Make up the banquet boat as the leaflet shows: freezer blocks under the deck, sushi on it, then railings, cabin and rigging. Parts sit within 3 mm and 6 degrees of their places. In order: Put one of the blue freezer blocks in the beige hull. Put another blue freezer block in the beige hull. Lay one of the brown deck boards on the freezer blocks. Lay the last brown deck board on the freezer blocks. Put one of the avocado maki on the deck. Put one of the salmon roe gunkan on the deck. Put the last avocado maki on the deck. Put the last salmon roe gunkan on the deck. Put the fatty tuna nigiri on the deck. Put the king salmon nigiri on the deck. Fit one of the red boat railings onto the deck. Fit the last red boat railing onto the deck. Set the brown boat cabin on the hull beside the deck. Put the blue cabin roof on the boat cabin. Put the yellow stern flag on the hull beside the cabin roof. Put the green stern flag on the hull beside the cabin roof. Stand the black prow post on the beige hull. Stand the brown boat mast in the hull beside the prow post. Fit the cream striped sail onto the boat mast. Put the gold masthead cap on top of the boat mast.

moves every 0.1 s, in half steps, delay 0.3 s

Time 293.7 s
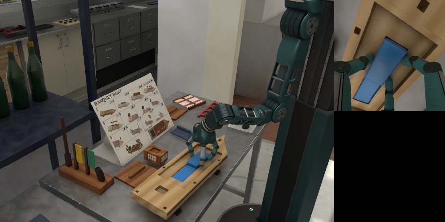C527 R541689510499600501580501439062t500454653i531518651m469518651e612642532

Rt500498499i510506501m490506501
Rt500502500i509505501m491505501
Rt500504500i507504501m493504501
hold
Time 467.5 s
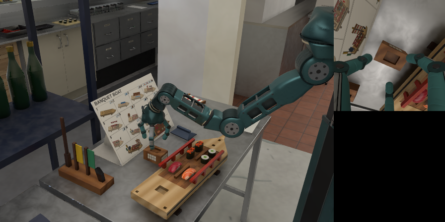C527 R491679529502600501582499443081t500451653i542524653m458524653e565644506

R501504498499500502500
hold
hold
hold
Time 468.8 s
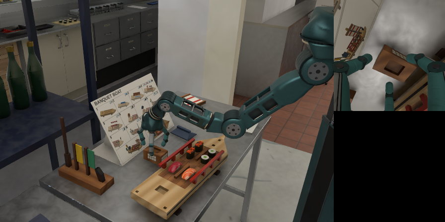C527 R490689530500600500584500446081t500451653i542524653m458524653e568646507

R500512500
hold
R500504500
hold
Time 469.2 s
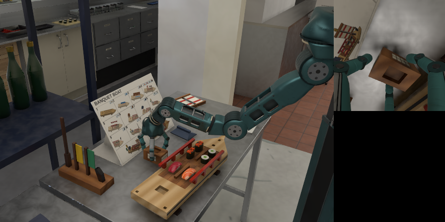C527 R491694530500600500584500446081t500451653i542524653m458524653e569647507

hold
hold
Rt500505500i495497500m504497500
hold
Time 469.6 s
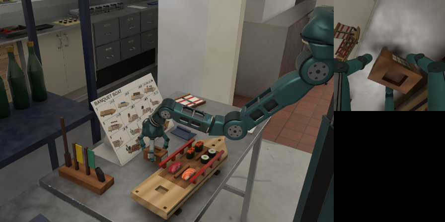C527 R491695530500600500584500446081t500451653i542524653m458524653e569647507

Rt500505500
Rt500505500i495497500m504497500
Rt500505500i495497500m504497500
Rt500505500i495497500m505497500
Rt500506500i499499500m505497500
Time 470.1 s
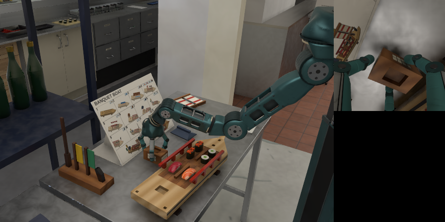C527 R491695530500600500584500446071t500456653i537522653m461522653e569647507

Rt500502500i499500499m500500499
Rt500504499i493496498m506497499
Rt500508498i486492496m511494497
Rt500511497i482490495m516491496
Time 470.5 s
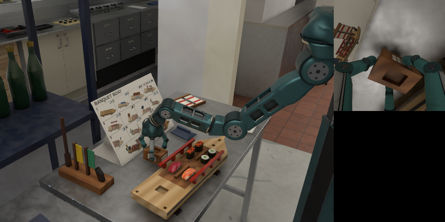C527 R491695530500600500584500446063t500461653i535520653m465520653e569647507

hold
R501496498i484491495
R501490498
R499474494
R498456486500502497500
R498436464500506497500
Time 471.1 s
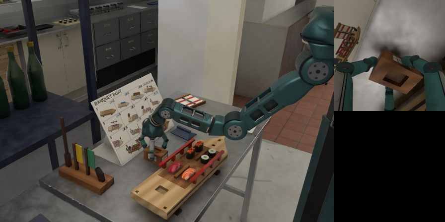C527 R491695530500600500584500446060t500464652i533519653m466520652e569647507

R498422437500510497500
R497418414498510496500i484492495m516492495
R497422400498508496500i484492495m516492495
R502434394497506498500i484492495m516493495
